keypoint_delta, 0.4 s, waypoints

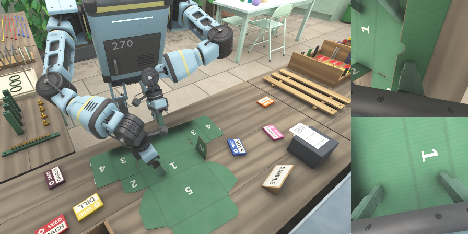R -76 617 461, 30 94 17, 50 0 -87, 109. L -59 585 606, 20 90 -38, -42 43 80, 0. Base. Camera 634, 0 66 75, 100 0 0

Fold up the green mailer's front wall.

R500510502498499504502500496 L496495568488508525488512523 B500500500
